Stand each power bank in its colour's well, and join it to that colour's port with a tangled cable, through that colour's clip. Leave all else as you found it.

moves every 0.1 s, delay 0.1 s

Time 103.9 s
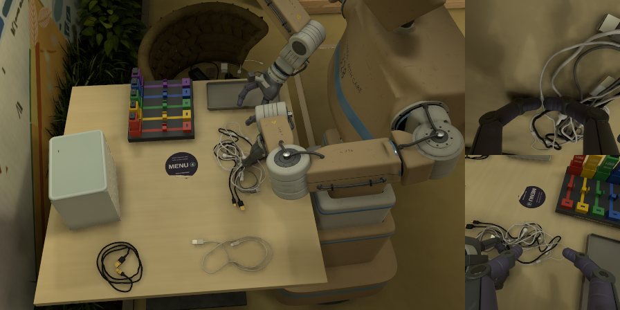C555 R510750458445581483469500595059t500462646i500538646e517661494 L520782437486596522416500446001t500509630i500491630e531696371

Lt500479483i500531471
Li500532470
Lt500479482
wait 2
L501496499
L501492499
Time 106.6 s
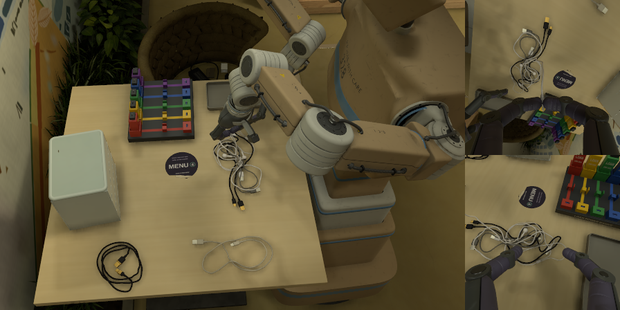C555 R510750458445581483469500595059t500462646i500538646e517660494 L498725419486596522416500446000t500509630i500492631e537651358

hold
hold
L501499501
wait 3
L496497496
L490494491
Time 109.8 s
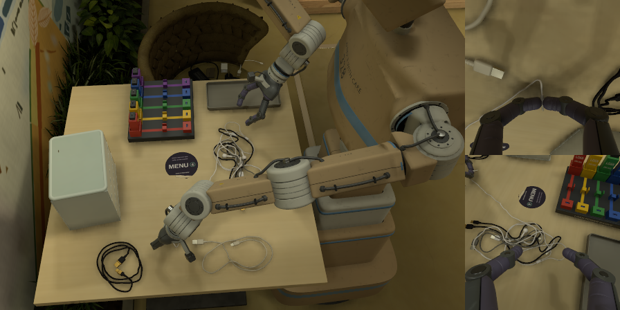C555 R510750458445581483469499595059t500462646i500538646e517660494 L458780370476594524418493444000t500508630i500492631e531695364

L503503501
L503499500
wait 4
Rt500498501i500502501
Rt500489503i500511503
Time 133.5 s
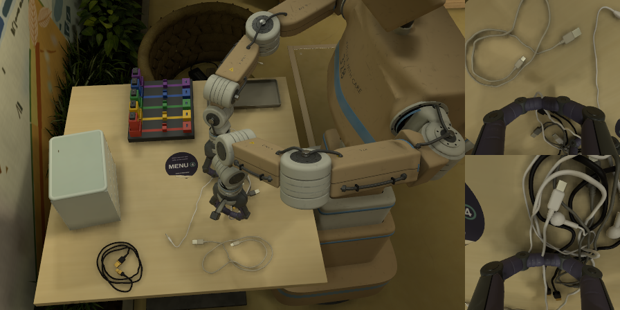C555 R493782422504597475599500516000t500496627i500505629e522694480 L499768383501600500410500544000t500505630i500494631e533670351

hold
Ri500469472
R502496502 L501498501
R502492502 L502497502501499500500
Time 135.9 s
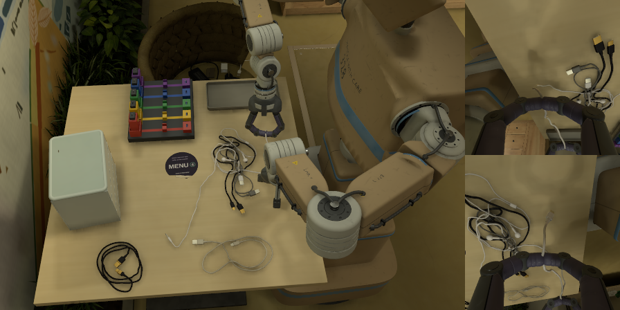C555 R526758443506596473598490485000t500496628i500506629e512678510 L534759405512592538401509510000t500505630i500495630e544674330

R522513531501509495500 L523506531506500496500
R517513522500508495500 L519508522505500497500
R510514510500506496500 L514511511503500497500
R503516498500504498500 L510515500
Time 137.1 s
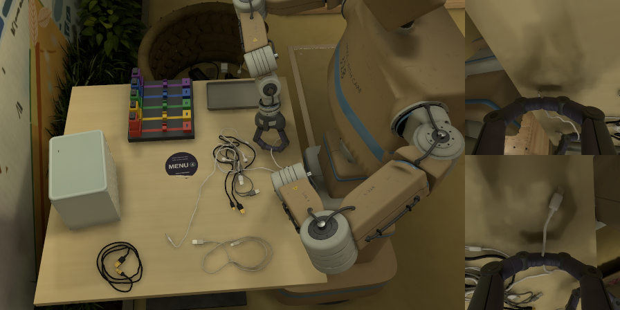C555 R532778443511594469591478466000t500496628i500506629e514697515 L546778408517588545402514511000t500505630i500495630e545691329

R499504496499501500500 L502504497
L501501499
hold
hold
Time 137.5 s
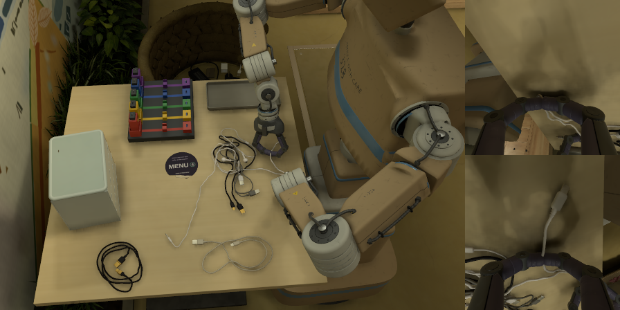C555 R531781440511594468591477465000t500496628i500506629e515700513 L547781406517588544402514511000t500505630i500495630e546693328

hold
hold
R501499500
L501499501
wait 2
R494499500t500516487i500472476 Lt500481483i500529473
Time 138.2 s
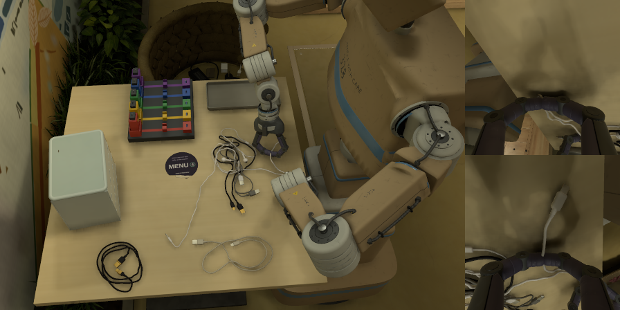C555 R531781440511594468591477465000t500496628i500506629e515700513 L547781406517588544402514511000t500505630i500495630e546693328

R489499499t500503495i500487490 Lt500494493i500514488
R492499500t500488502i500508500 Lt500511499i500492498
R497498500t500482504i500517502 Lt500517501i500483500
Rt500481505i500520503 Lt500518502i500480501
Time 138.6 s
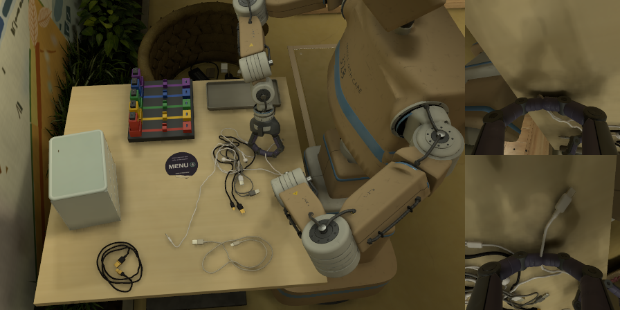C555 R528781440511594468591477465000t500493627i500505628e515699513 L547781406517588544402514511000t500508629i500494629e546693328

Rt500489501i500514502 Lt500510501i500487502
R501494501t500493501i500505500 L500498501t500502500i500495501
R501489501 L500496501i500500501
R501487501t500501500i500499500 L501491501i500501500
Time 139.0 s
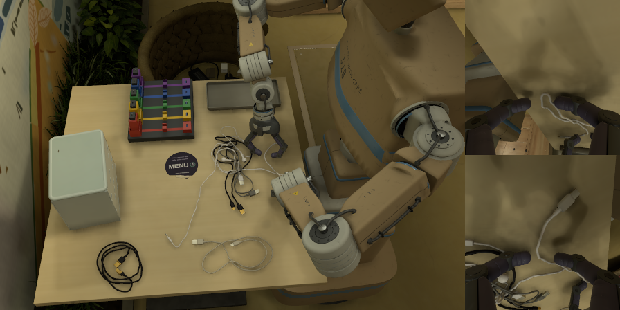C555 R527780439511594468591477465031t500476630i500523631e515698513 L547781406517588544402514511030t500524630i500477630e546693328

R501488501t500503499 L501488500
R501492501 L501488500
L501489501
L501493501
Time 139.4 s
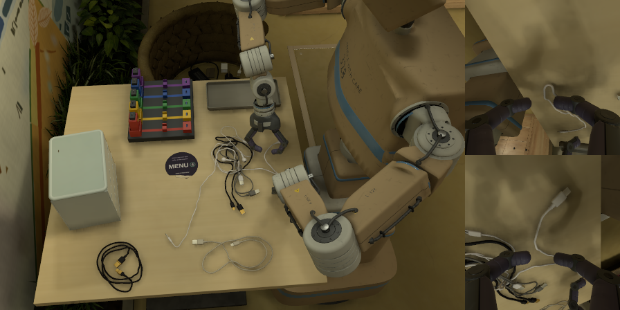C555 R527776440511594468591477465029t500477630i500522630e514696513 L547777406517588544402514511028t500523630i500478630e546690328

hold
hold
R501493501t500499500i500501500 L501493501t500496500i500505500
R501486501500499501500 L500487501499501501500
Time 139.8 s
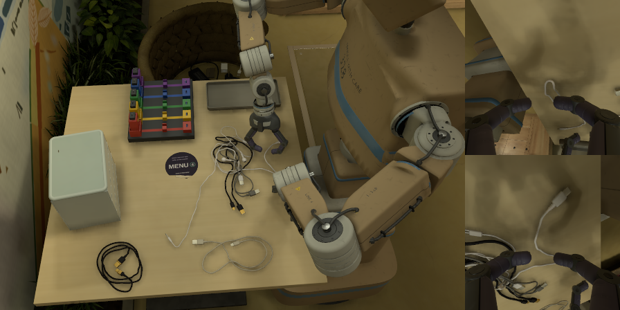C555 R527776440511594468591477465029t500477630i500522630e514696513 L547776406517588544402514511028t500523630i500478630e546689327

R499482502500494504500e497483500 L495484501498505505500t500496500i500505500
R498480503499488507500 L490483502498510509500t500497500i500505500
R497484505498481511500 L483488502496517513500t500497500
R495489507498475515500 L478494502494522517500t500497500
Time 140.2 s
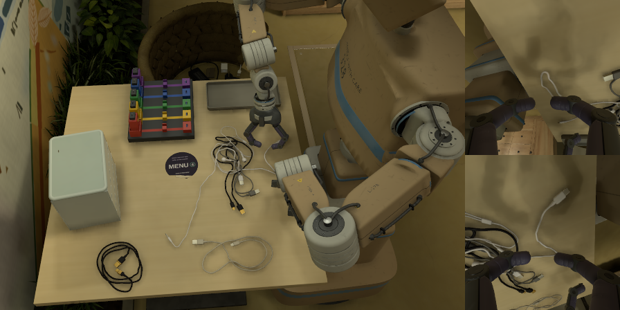C555 R527769440509594468595482473030t500476630i500523631e513690514 L544770406514590541402507518018t500518630i500483630e545684329

R494492508498471517500 L475497502492525519500t500500499i500503499
R494494507499471517500 L474499502491526518500t500494496i500512494e483485527
R495494507500472518500e500494501 L474500502490527517500t500498499i500504499e484485528
R495493507501471518500e499487502 L474500502489527516500t500494497i500509495e485488527
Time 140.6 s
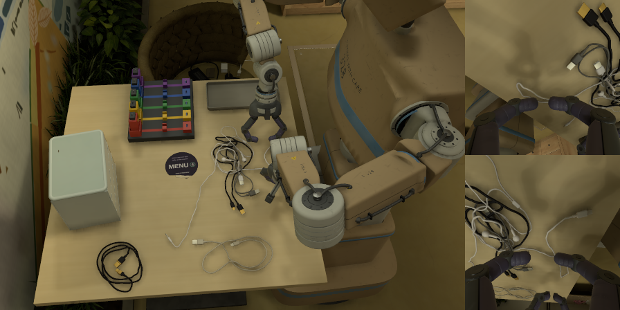C555 R524766443499595468599506514030t500476630i500523631e512685515 L533769406502596528416486553010t500515629i500489629e538678338

R494493507502471518500 L474500502488528515500t500502502i500494503e487488529
R494494507503471517500 L475500502488528514500
R494494507504471518500 L474500502486528513500
R494494507504472518500 L474500502485527512500
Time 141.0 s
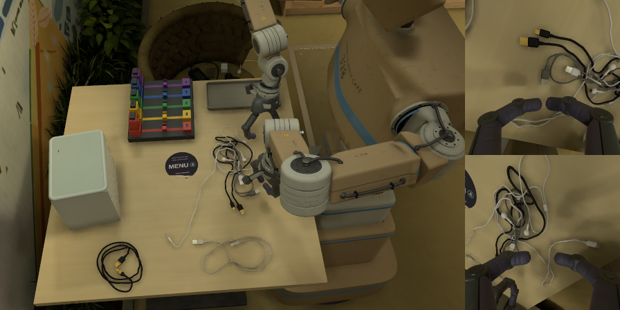C555 R521764446489594468582527550030t500476630i500523631e512679516 L522769407491598516445482582004t500512628i500492628e533673351

R494494507505471518500 L476504502486525510500i500498501
R494494507507471518500 L480509501488521508500
R495494507508472518500 L488510500492513506500
R495494506508473518500 L494509500496507503500
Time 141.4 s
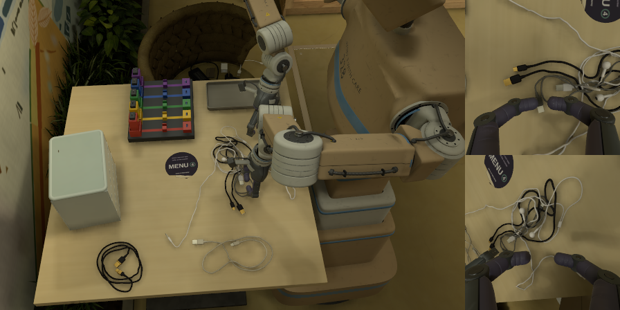C555 R517761449477592468538539584030t500476630i500523631e512676516 L510772408477597501487496599012t500515630i500486631e530671364

R495494506509473517500 L498506500498503501500
R495494507510473517500
R495495506511473518500e501491493
R495498504512473518500
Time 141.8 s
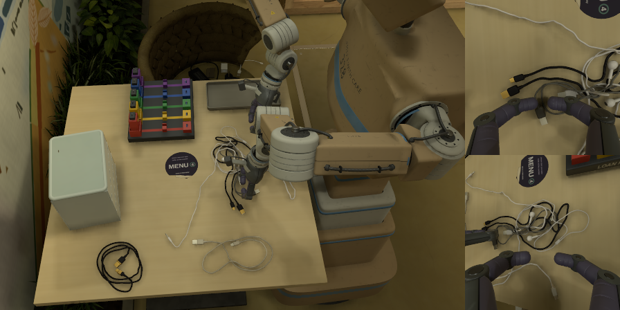C555 R514759452466589469490530595030t500476630i500523631e513673514 L508775408474597498494500600012t500515630i500486631e530673367

R495503500511476516500
R496507498510480514500
R496508498508486510500
R497507498504492506500
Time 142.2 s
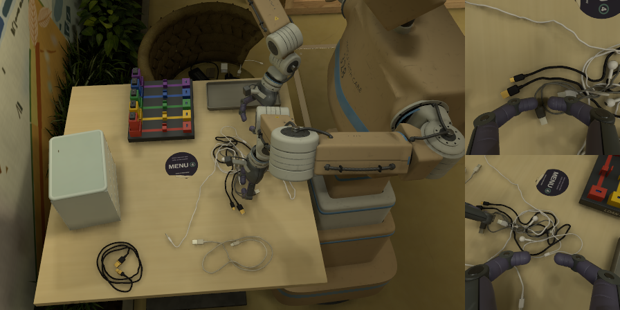C555 R511760453458585469454509589030t500476630i500523631e513672509 L508775408474597498494500600012t500515630i500486631e530673367

R500504499502496502500
hold
hold
hold
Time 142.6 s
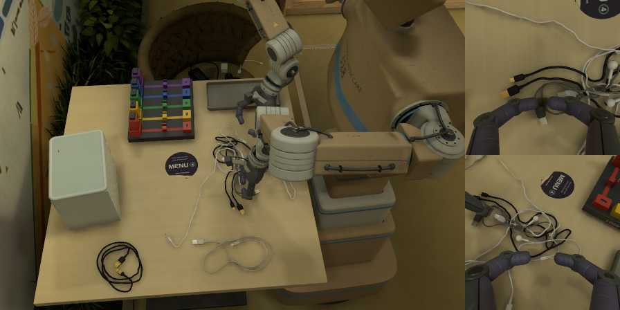C555 R510763453455584470444500583030t500476630i500523631e513674508 L508775408474597498493500600012t500515630i500486631e530673367

hold
R501498499
hold
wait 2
L500499501502496500500t500498500i500502499
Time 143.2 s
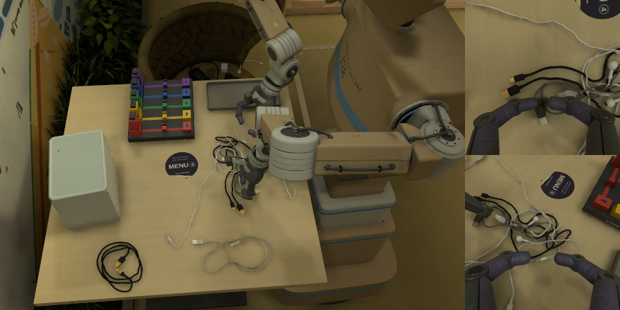C555 R510763452455584470444500583030t500476630i500523631e513674508 L508775408474597498493500600012t500515630i500486631e530673367

L500498503505490499500t500495498i500507496
L500498506508482497500t500498499i500504498
L499498509510476496500t500495498i500507497
L498499510511472495500t500502501i500497502
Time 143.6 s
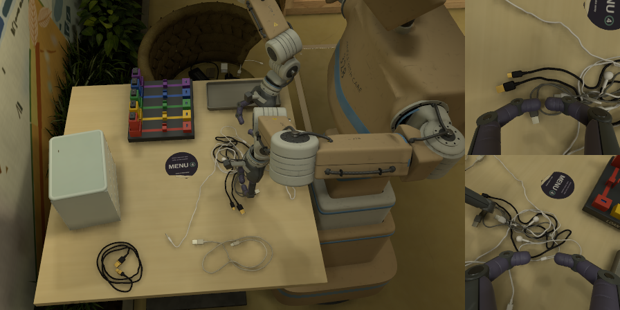C555 R510763452455584470444500583030t500476630i500523631e513674508 L507775410477597502474492596004t500511629i500491628e530674366

L498498510512470494500
L499498511512470494500t500503502
L499498511511470493500
L498498511510469492500i500499501
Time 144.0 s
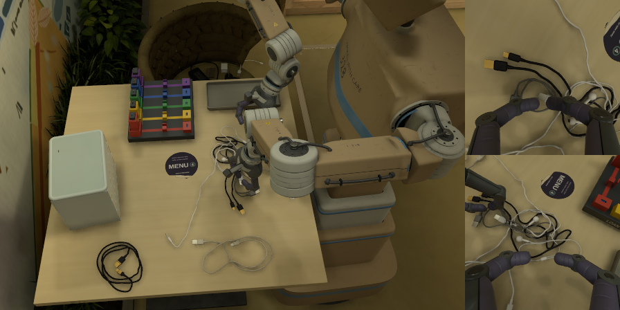C555 R510763452455584470444500583030t500476630i500523631e513674508 L507775415484598510433482572008t500513630i500488630e530679363

L498498510509470491500
L498498510509469490500
L498499510509470490500
L498499510508471490500
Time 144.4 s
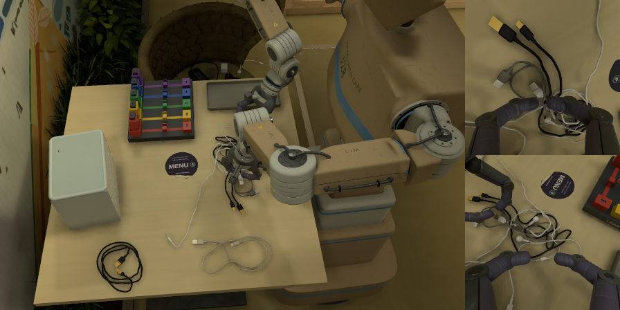C555 R510763452455584470444500583030t500476630i500523631e513674508 L506774419492598518406487531009t500513630i500487631e530683361

L499498509507474491500
L500498507505480493500
L500498504503488495500
L501499502501494497500
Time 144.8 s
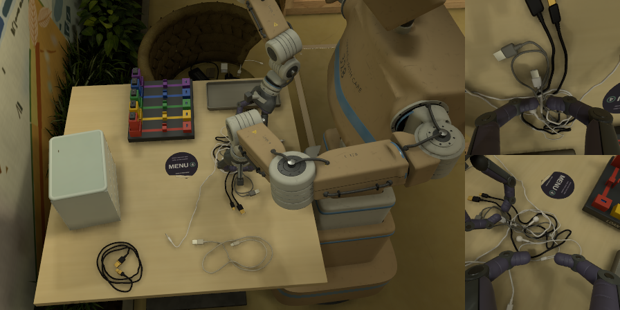C555 R510763452455584470444500583030t500476630i500523631e513674508 L505774423498597525400498497009t500513630i500487631e531688361

hold
L501499500
hold
L501499500
L501502500
L501505500501500501500e499501501
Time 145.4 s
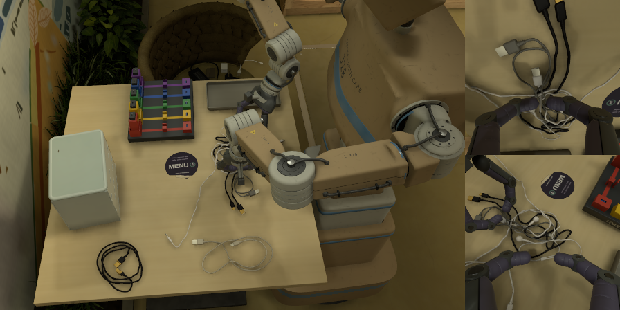C555 R510763452455584470444500583030t500476630i500523631e513674508 L505774423498597525400500493009t500513630i500487631e531688362

L501507500
L501506500
L500503500
R502499500
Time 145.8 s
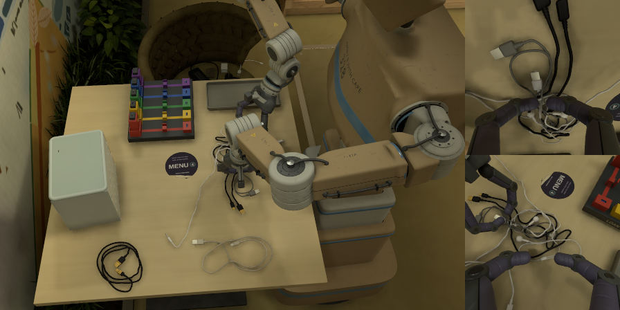C555 R510763452455584470444500583030t500476630i500523631e513674508 L505777423498597526400499493009t500513630i500487631e531690361

hold
hold
L502499500
L502500500
L501501500
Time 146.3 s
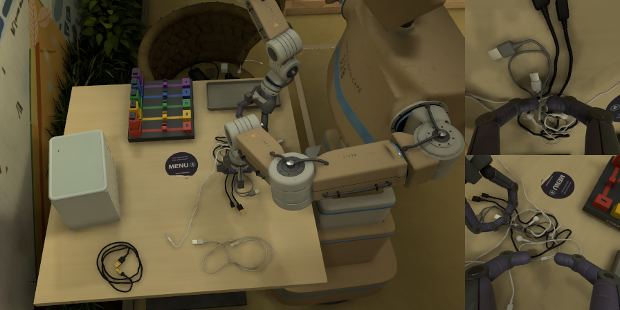C555 R510763452455584470444500583030t500476630i500523631e513674508 L505778423498597526400499493009t500513630i500487631e531690362

L501503500
L502503500
L502502500
L501502500
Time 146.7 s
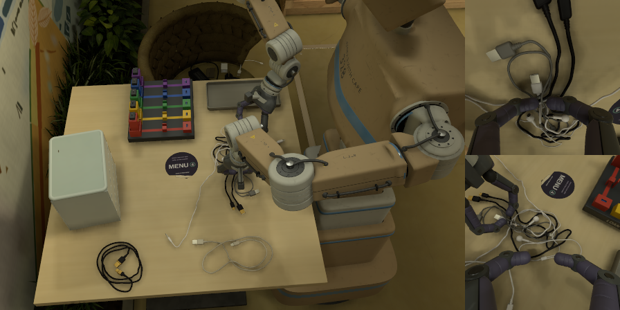C555 R510763452455584470444500583030t500476630i500523631e513674508 L505779423498597526400499493009t500513630i500487631e531691362

hold
hold
hold
Lt500495500i500505500
hold
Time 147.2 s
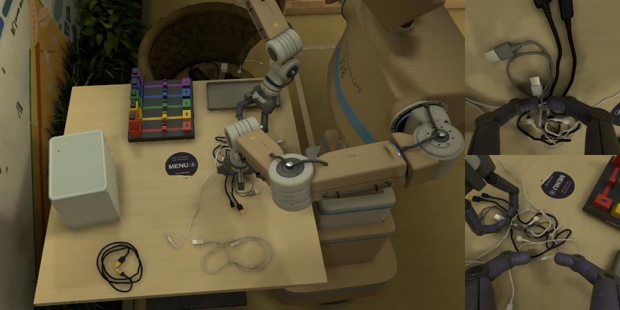C555 R510763452455584470444500583030t500476630i500523631e513674508 L505780423498597526400499494009t500513630i500487631e531691362

Lt500495500i500505500
Lt500496500i500505500
Lt500496500i500505500
Lt500496499i500506499
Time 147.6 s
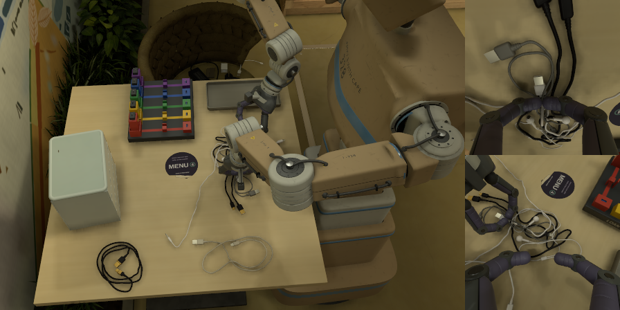C555 R510763452455584470444500583030t500476630i500523631e513674508 L505780423498597526400499494000t500508631i500492631e531691362

Lt500495499i500502499
Lt500495496i500509494
Lt500486489i500522483
Lt500479481i500532470
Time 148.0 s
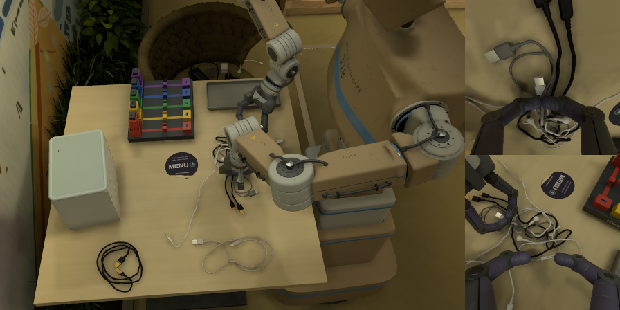C555 R510763452455584470444500583030t500476630i500523631e513674508 L505780423498597526400499493000t500506631i500492632e531691362

Lt500478479i500534466
Li500533468
hold
L501497500
